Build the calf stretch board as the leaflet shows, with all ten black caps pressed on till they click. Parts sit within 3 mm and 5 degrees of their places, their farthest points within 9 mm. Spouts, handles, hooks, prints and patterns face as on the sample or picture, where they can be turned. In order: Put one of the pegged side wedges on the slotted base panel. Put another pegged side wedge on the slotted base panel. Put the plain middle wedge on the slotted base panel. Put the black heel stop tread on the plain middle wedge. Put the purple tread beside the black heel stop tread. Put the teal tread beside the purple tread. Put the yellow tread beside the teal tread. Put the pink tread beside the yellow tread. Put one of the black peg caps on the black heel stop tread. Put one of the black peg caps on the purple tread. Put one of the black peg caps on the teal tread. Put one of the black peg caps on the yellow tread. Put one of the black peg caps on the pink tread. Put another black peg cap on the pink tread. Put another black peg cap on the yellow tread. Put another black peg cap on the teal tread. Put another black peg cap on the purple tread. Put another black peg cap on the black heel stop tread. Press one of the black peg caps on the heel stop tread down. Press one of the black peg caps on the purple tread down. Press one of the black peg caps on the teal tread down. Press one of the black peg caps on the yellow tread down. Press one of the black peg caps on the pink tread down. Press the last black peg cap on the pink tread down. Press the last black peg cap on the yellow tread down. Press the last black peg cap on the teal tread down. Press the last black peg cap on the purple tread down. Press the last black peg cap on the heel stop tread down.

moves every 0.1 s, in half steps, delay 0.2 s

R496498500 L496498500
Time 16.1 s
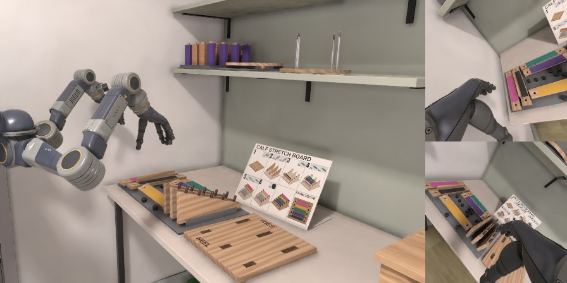C512 R451568548499600500562500578096t515488623i521606624m504606625r487607622l472604602e418568472 L389568647500600500438500421096t515512623i521394624m504394625r487393622l472396602e347569578

hold
Li501500500r500511501l500502501
R498498499 Li502500500m501500500r500542494l502524507
L498500499i502500500m502500500r502563467l506554496
Lr503551448l507561468
Ll505539455
Ll501511465
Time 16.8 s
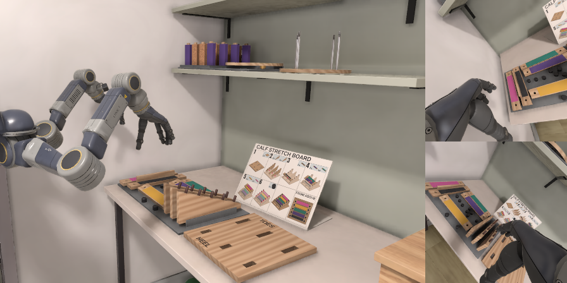C512 R451568548499600500562500578096t515488623i521606624m504606625r487607622l472604602e418568472 L389568647500600500438500421096t515512623i523395624m505394625r488437613l474423609e347569578

Ll500499484
Lr500499495l500499494
L490510493
L480528478
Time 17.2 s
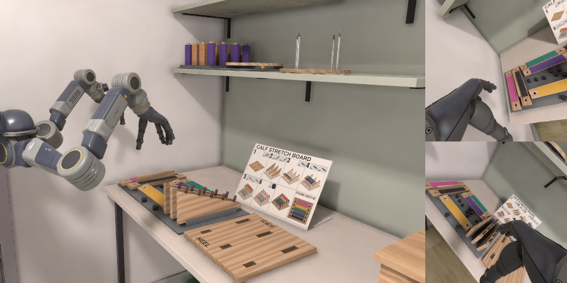C512 R451568548499600500562500578096t515488623i521606624m504606625r487607622l472604602e418568472 L389568647500600500438500421096t515512623i523394624m506394625r490461571l478461563e347569578

L469550464
L461566455
L462564455
L470548466
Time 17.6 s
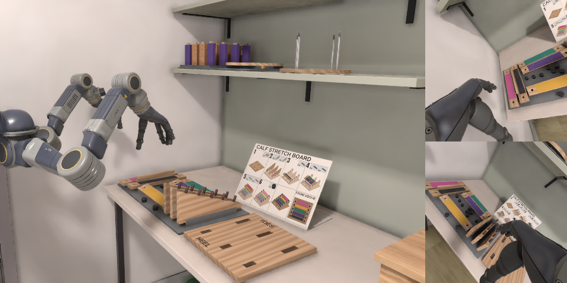C512 R451568548499600500562501578096t515488623i521606624m504606625r487607622l472604602e418568472 L386574643500600500438500421096t515512623i523394624m506394625r490460566l478461560e347576573

L481528481
L490512493
hold
hold
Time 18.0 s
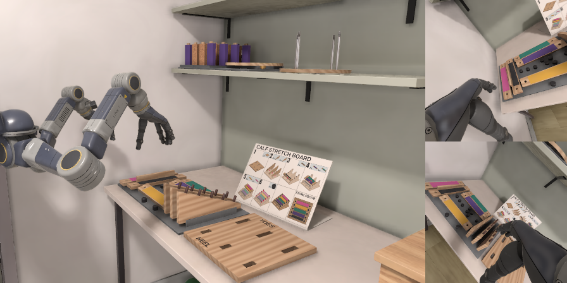C512 R451568548499600500562500578096t515488623i521606624m504606625r487607622l472604602e418568472 L380585635500600500438500421096t515512623i523394624m506394625r490460566l478461560e343587565

hold
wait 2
L496498500
Le501494494
hold
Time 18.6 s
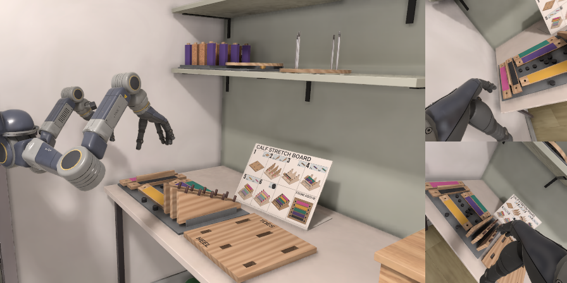C512 R451568548499600500562500578096t515488623i521606624m504606625r487607622l472604602e418568472 L380586635500600500438500421096t515512623i523394624m506394625r490460566l478461560e343588565

L496498498
hold
hold
R496490500e500492500 L496490500e499492502
R496476500e500478500 L496476500e499478502
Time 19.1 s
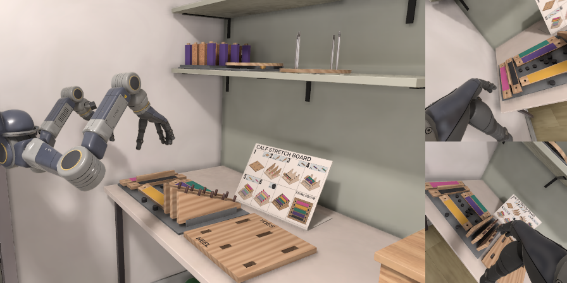C512 R451568548499600500562500578096t515488623i521606624m504606625r487607622l472604602e418568472 L379585635500600500438500421096t515512623i523394624m506394625r490460566l478461560e343587564

R496460500e500464500 L497462501e500464500
R496450498e501456503 L498452499e502454501
R498444499e503450504 L496444498e503450504
R497448501e503452504 L496448500e503452504
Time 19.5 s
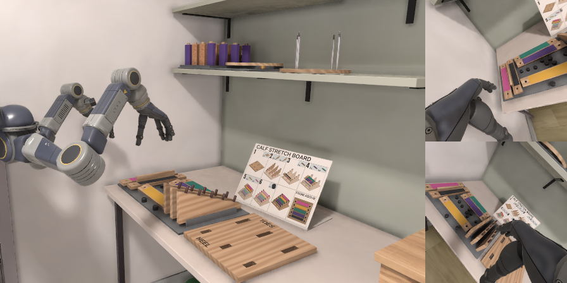C512 R451564548499600500562500578096t515488623i521606624m504606625r487607622l472604602e418563472 L379581635500600500438500421096t515512623i523394624m506394625r490460566l478461560e343582564

R496456500e501460503 L497456501e502458501
R496462500e500466500 L497464501e500464500
R498464499e500464500 L496464498e498464499
R498458499e500460500 L496458498e500460500
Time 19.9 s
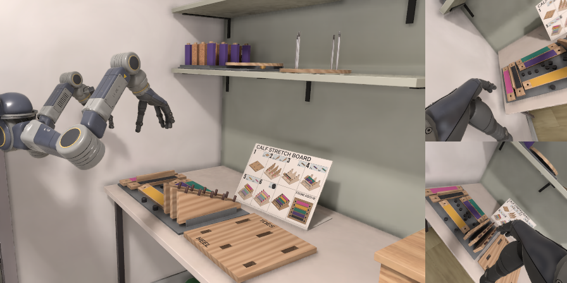C512 R451553548499600500562501578096t515488623i521606624m504606625r487607622l472604602e418553473 L379570635500600500438500421096t515512623i523394624m506394625r490460566l478461560e344572565

R496460500e500462500 L496460500e500462500
R496460500e502464501 L497462501e500462500
R496464500e500466500 L497464501e498464499
R496472500e499472497 L496474498e496470498
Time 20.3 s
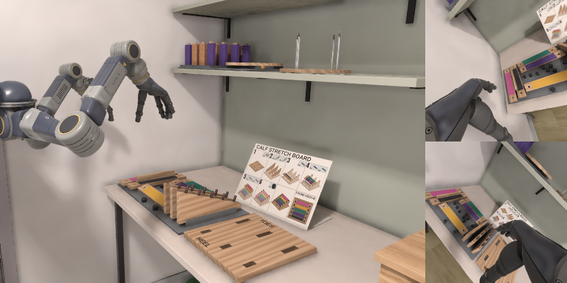C512 R451544548499600500562500579096t515488623i521606624m504606625r487607622l472604602e418545473 L379561635500600500438500421096t515512623i523394624m506394625r490460566l478461560e344563565

L496488498
hold
R498498499
L497496501
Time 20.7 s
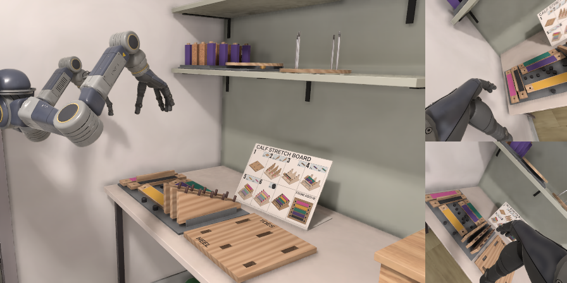C512 R451539548499600500562500579096t515488623i521606624m504606625r487607622l472604602e418539472 L379556635500600500438500421096t515512623i523394624m506394625r490460566l478461560e343557564

hold
hold
B501497500
B503492500
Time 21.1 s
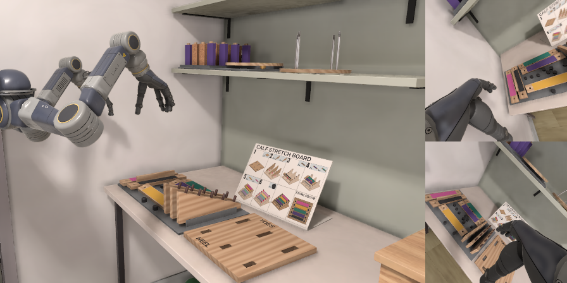C512 R451539548499600500562501578096t515488623i521606624m504606625r487607622l472604602e418539472 L380556635500600500438500421096t515512623i523394624m506394625r490460566l478461560e343558564

B506485499
B508479498
B510472498
B512467498
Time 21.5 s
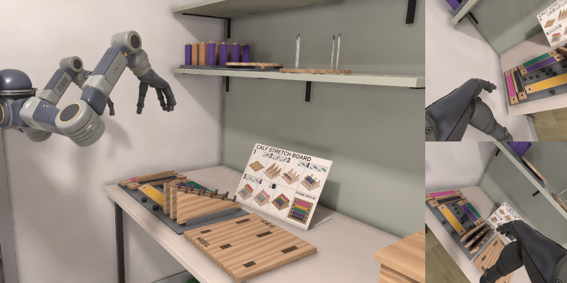C512 R454539547500600500562500578096t515488623i521606624m504606625r487607622l472604602e421539471 L382556634500600500438500421096t515512623i523394624m506394625r490460566l478461560e347557563

B514462498
B516457498
B518452498
B519449497
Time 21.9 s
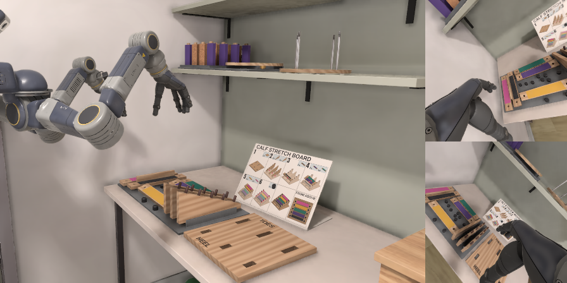C512 R469539541499600500563500578096t515488623i521606624m504606625r487607622l472604602e435539466 L398556629500600500438500422096t515512623i523394624m506394625r490460566l478461560e361557558

B520446497
B521443497
B522441497
B522440496
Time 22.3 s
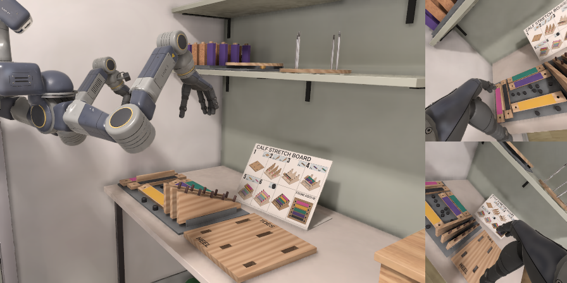C512 R491539533499600500563501578096t515488623i521606624m504606625r487607622l472604602e457539457 L421556621500600500437500422096t515512623i523394624m506394625r490460566l478461560e384557551

B522440496
B522440497
B522441497
B521442497
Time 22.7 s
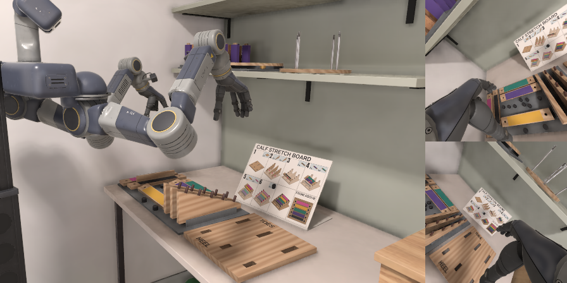C512 R518539522499600500564501577096t515488623i521606624m504606625r487607622l472604602e483539447 L448556611500600500436500423096t515512623i523394624m506394625r490460566l478461560e410557541

B521444497
B520447497
B518451497
B516455497
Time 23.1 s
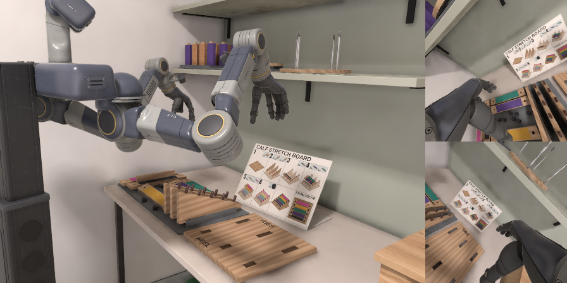C512 R544539512499600500565501576096t515488623i521606624m504606625r487607622l472604602e508539437 L475556601500600500435500424096t515512623i523394624m506394625r490460566l478461560e436557532

B515460497
B513465498
B511470499
B509476499
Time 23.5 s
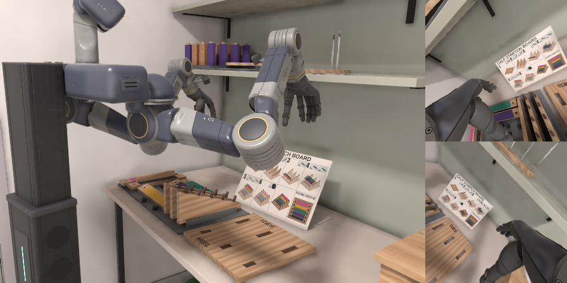C512 R564539503499600500565501576096t515488623i521606624m504606625r487607622l472604602e527539429 L496556593499600500435500424096t515512623i523394624m506394625r490460566l478461560e457557524

B507482499
B504488499
B502495500
hold
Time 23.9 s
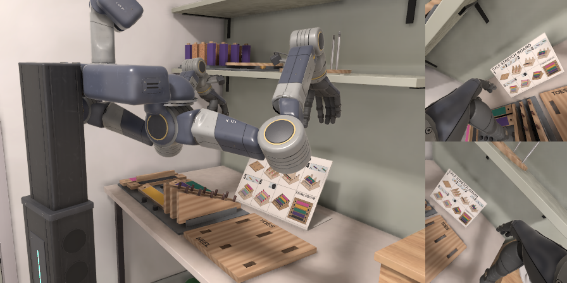C512 R575539498499600500566501575096t515488623i521606624m504606625r487607622l472604602e538539424 L508556589499600500434500424096t515512623i523394624m506394625r490460566l478461560e468557520

hold
hold
hold
hold
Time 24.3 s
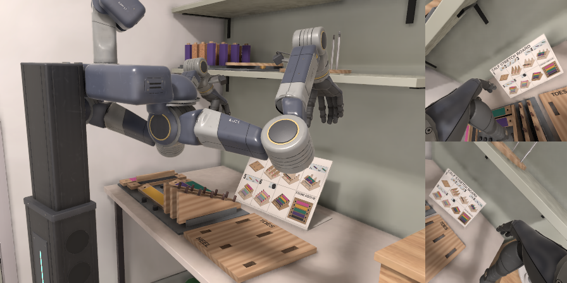C512 R576539498499600500566500575096t515488623i521606624m504606625r487607622l472604602e539539424 L508556589500600500434500424096t515512623i523394624m506394625r490460566l478461560e469557519

hold
hold
hold
hold
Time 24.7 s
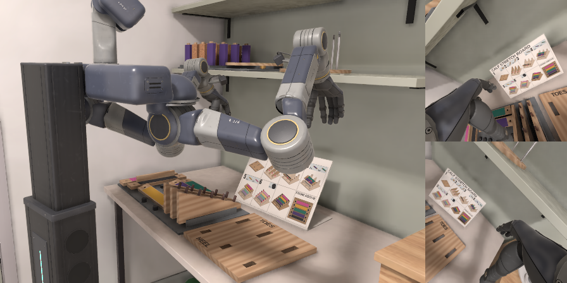C512 R576539498499600500566501575096t515488623i521606624m504606625r487607622l472604602e539539424 L509556588499600500434500425096t515512623i523394624m506394625r490460566l478461560e469557519

L494504495502484501500t500498501i501504501m500502500
L490510488505464503500t500490501i501514501m500511500
L487516482509444505500t500489501i500514501m500512500
L483522477510430507500t500486501i500511500m500512500
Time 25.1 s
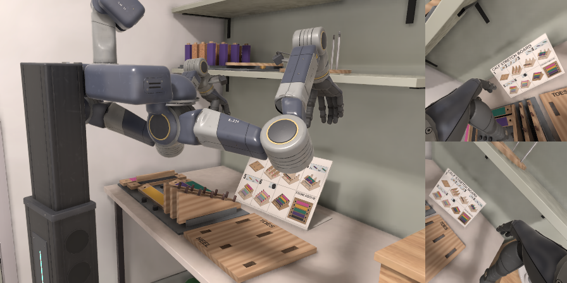C512 R576539498499600500566501575096t515488623i521606624m504606625r487607622l472604602e539539424 L508556588499600500438500422096t515512623i523396625m506394625r490460566l478461560e469558519

L481526476511420510500t500488500i500511500m500512500
L482532479511416510500t500488500i500511500m500512500e494494477
L482552479509418509500t500488500i500511500m500512500e495476459
L483574477510424507500t500489500i500512500m500512500e494478461
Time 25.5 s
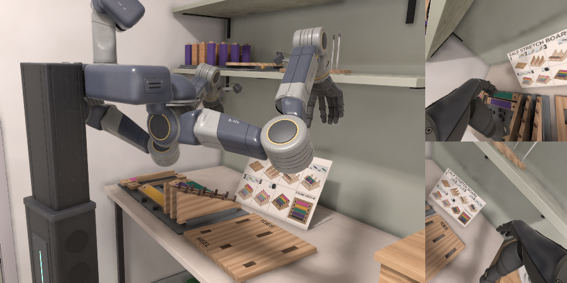C512 R576539498499600500566500575096t515488623i521606624m504606625r487607622l472604602e539539424 L505561584492600505483504402070t515496625i524412626m506410625r490460566l478461560e465565515

L483604480510442503500t500490500i500512500m500512500e485510472
L488626485508460497500t500491500i500506500m500511500e477542488
L490638493502470501500t500492500i500504500m500505500e480550508
L492638498495476504500t500497500m500503500e489538521
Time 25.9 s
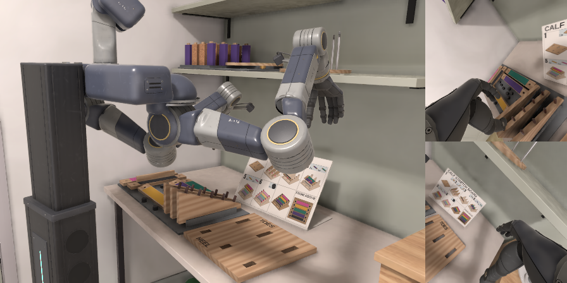C512 R576539498499600500566500575096t515488623i521606624m504606625r487607622l472604602e539539424 L502577579484599506536511407041t515483625i524428626m506425625r490460566l478461560e463563507

L496632503490482506500i500502500l500500499e496528529
L499622502492486507500t500496499i500503499m500504499r500500499e502522535
L498594499495492504500t500498500i500500499m501500500e500518527
L496564498497498501500i500499500e497514514
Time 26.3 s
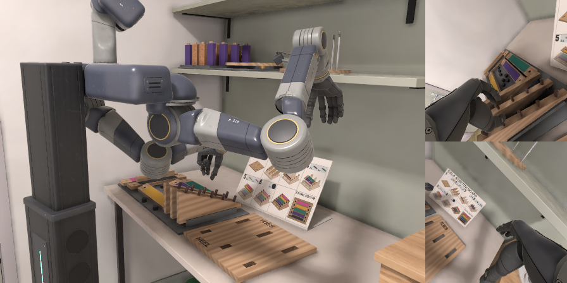C512 R576539498499600500566500575096t515488623i521606624m504606625r487607622l472604602e539539424 L500607578480598501552511415030t515476625i524432626m506431625r490460566l478461560e460572511

L496532500
Lr500500501
hold
hold
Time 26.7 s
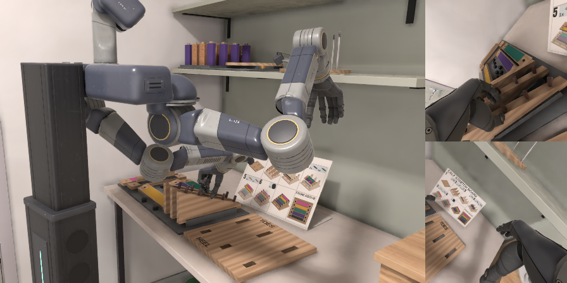C512 R576539498499600500566500575096t515488623i521606624m504606625r487607622l472604602e539539424 L500623578478597498555511417028t515474625i524432625m507432625r490460566l478461559e459576514

hold
hold
L500494496
L502496492
L501514494
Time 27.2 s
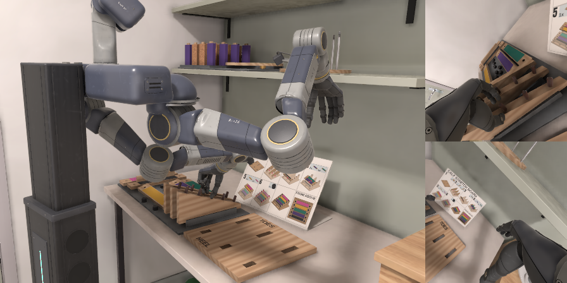C512 R576539498499600500566501575096t515488623i521606624m504606625r487607622l472604602e539539424 L500623578478598498555510417028t515475625i524431625m507432625r490460566l478461559e459576514

L499532497
L497538501
L497536501
L496528500
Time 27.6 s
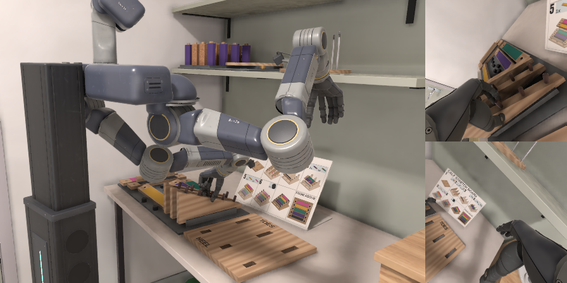C512 R576539498499600500566500575096t515488623i521606624m504606625r487607622l472604602e539539424 L501627577478598498555511417028t515475625i524431625m507432625r490460566l478461559e459576515

L496518498
hold
L497500501m499500500
hold
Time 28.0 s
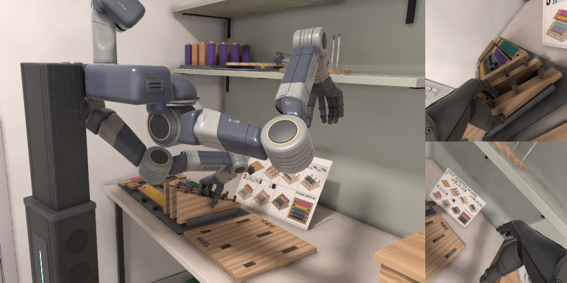C512 R576539498499600500566500575096t515488623i521606624m504606625r487607622l472604602e539539424 L501632577478598498555511417028t515475625i524431625m507432625r490460566l478461559e458578516

hold
Lt500495500i500505500m500504500
Lt500494500i500511500m500510500
Li500506500m500505500
Lt500495500i500506500m500505500
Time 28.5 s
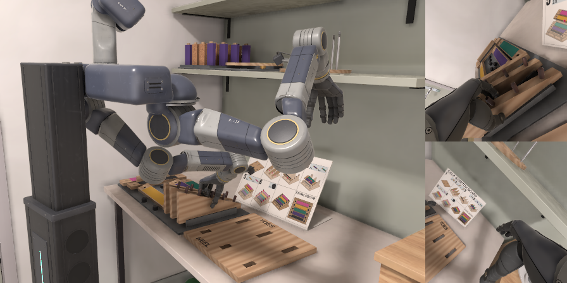C512 R576539498499600500566501575096t515488623i521606624m504606625r487607622l472604602e539539424 L501632577478598498555510417023t515472625i524434626m506434625r490460566l478461559e458578517

Lt500493498i499503499m500502499r500500499
Lt501482494i498509497m500508496r500500497l501499498
L496498500499500497500t503473489i497513494m500512493
L495486502489498492500t502476491i498512495m500511495r500500497l501499497
L494470503481494485500i498513495m499512495r500500497
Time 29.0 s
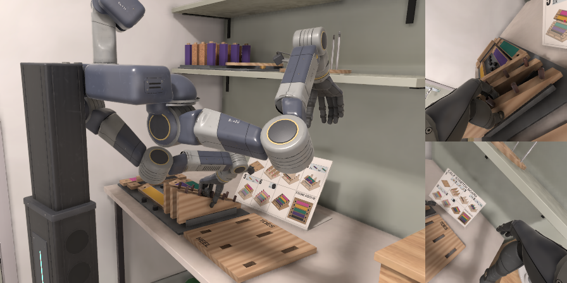C512 R576539498499600500566500575096t515488623i521606624m504606625r487607622l472604602e539539424 L501632577478598498555510417015t515469625i524439626m506439625r490460565l479461559e458578517

L496452503485496490500t502475491r500500497l500500498
L499436497495502497500r500500497l500500498e511474488
L507418486500516500500t503476491i498512496r500500497l500500498e507474474
L518414471500534500500t503477491m499511495l500499498e497480462
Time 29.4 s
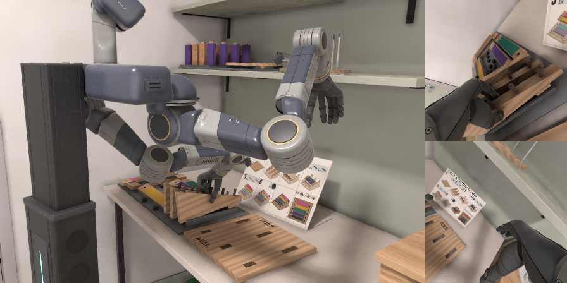C512 R576539498499600500566501575096t515488623i521606624m504606625r487607622l472604602e539539424 L501627577485598488557498418014t515468624i523440625m506439625r490460562l479460556e459576515

L530444452500556500500t502478492i499511496r500499497l500499498e478500452
L537482438502572501500t502479493i499511497m500510496l500499498e462518448
L542500432502580501500l500499498e453526451
L544502433500582500500t502480493r499499499e452526457
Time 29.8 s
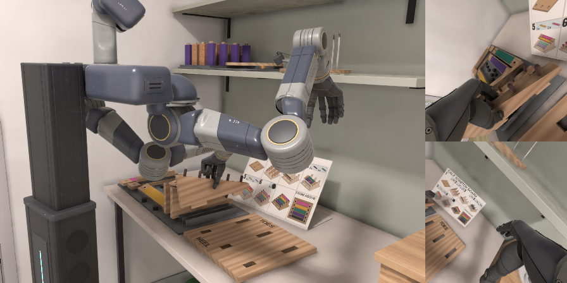C512 R576539498499600500566501575096t515488623i521606624m504606625r487607622l472604602e539539424 L505612571483598492535498406014t515468624i523439625m505439625r490460558l479459553e458573507

L542502432500582500500t502481493i498510496e453524464
L541502434500582500500t502482494i498509497m499509496r499499499e457522471
L542502432500582500500t502483494i498508497r500498499e462520478
L540502433500582500500e468518483
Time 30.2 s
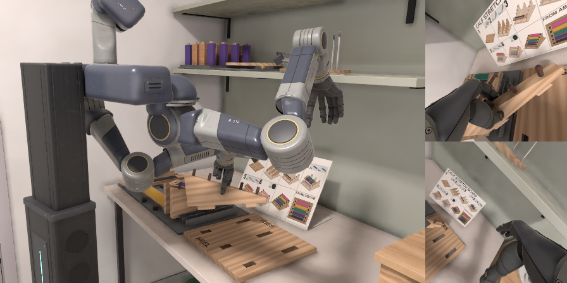C512 R576539498499600500566501575096t515488623i521606624m504606625r487607622l472604602e539539424 L515613557481598504475499403014t515469625i524440626m507439626r490458557l478458551e447579497

L540500433501582498500t502482494e474514489
L541500434501580498500t502481494i499509497e482510495
L541502434500580500500t502480493i499510497m500509495e491506500
L539502435500582500500m500510495e503502504
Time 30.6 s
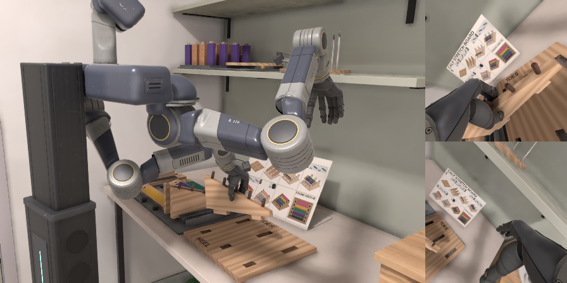C512 R576539498499600500566501575096t515488623i521606624m504606625r487607622l472604602e539539424 L525613543487598514423499436014t515469624i523440625m506439626r490457556l478458551e440583493

L539502435498582499500e511498508
L541500435498582499500e522494514
L541500435498582499500e533488519
L541502435498582499500e542480524
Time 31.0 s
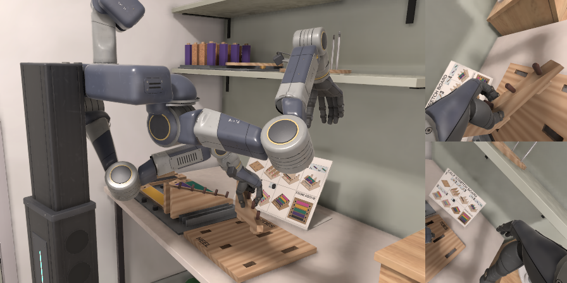C512 R576539498499600500566501575096t515488623i521606624m504606625r487607622l472604602e539539424 L535614528497598519400499492014t515469624i524440625m507439625r490457556l478458551e439584494

L542502436498582499500e550472530
L541504438498582499500e557464537
L536520444498574499500e556464543
L530538452498562499500
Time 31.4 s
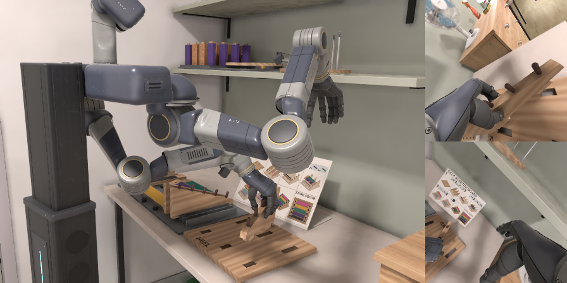C512 R576539498499600500566500575096t515488623i521606624m504606625r487607622l472604602e539539424 L545615514509598517414499551014t516469624i524440625m507439625r490457556l478458551e448580499

L515548472500538500500
L502546492
L495528502498502499500
L495508502
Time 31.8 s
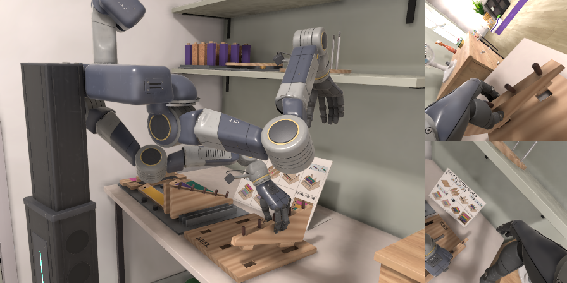C512 R576539498499600500566500575096t515488623i521606624m504606625r487607622l472604602e539539424 L552623504515598511444499583014t515469624i524440625m507439625r490457556l478458551e457574507

hold
hold
L500504504501500494500
L499506506502500488500
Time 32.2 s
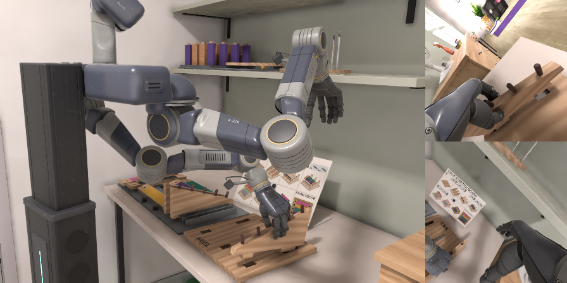C512 R576539498499600500566500575096t515488623i521606624m504606625r487607622l472604602e539539424 L552626504516598510445500584014t516469624i524440626m507440625r490457556l478458551e457575508

L498508508504498484500
L500510509504498484500
L500512509504500484500
L502514513506498485500
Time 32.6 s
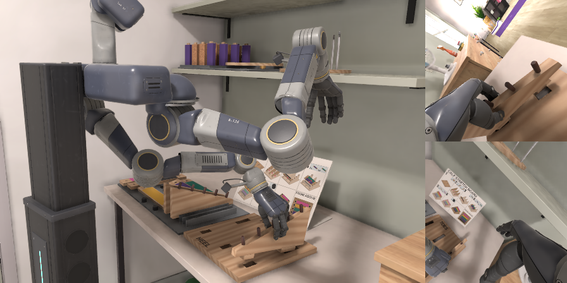C512 R576539498499600500566500575096t515488623i521606624m504606625r487607622l472604602e539539424 L552627504523597512445503584014t517469624i524440626m507440625r490457556l478458551e454579506

L502516510503498490500t499479493i498511496
L502518510
L498516504
L495522504
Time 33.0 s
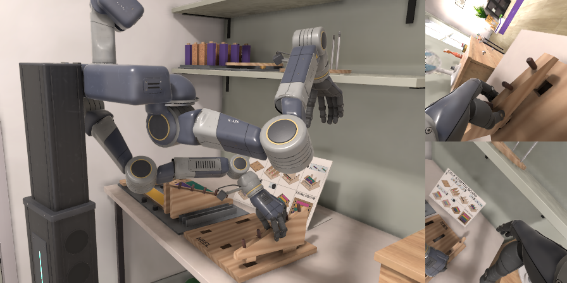C512 R576539498499600500566500575096t515488623i521606624m504606625r487607622l472604602e539539424 L553629505533593514445507584014t517468624i524439626m507440625r490457556l478458551e450583505

L495530504
L497540505t500478492i498512496m499511495
L497542505e504500509
L495542506t503478492e505500507
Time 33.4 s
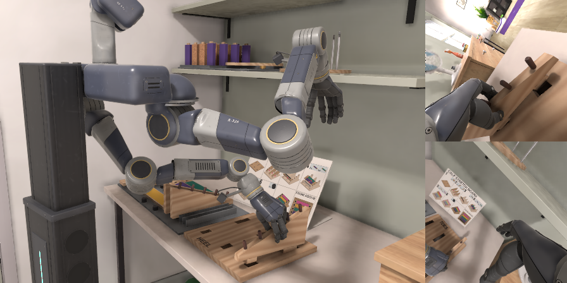C512 R576539498499600500566500575096t515488623i521606624m504606625r487607622l472604602e539539424 L553631505534593514445507583014t515468624i524439626m507439625r490457556l478458551e450583506

L493548505t503477492i498512496
L495550506
Li498512496m499510496
hold
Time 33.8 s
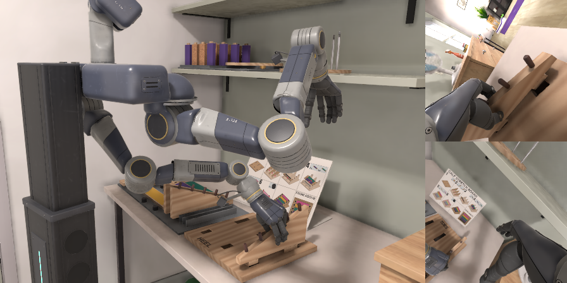C512 R575539498500600500566500575096t515488623i521606624m504606625r487607622l472604602e539539424 L553632505536592514446508583014t514469624i524440625m507440624r490456555l478458551e450583506

L494536511
L493526510
hold
L494524508t503478492i498511496m500509496
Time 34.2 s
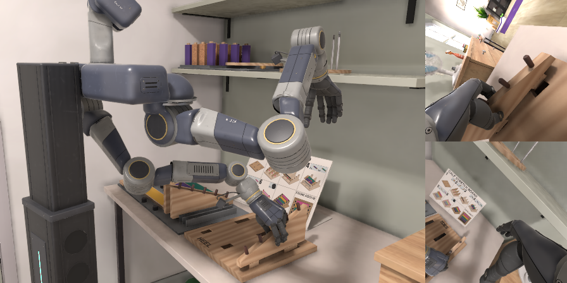C512 R575539497500600500566500575096t515488623i521606624m504606625r487607622l472604602e539539424 L553632505537592515446508584014t514469624i524440626m506440625r490456555l478458551e449584506

hold
L494526508
L494524508t503479493
L495518506
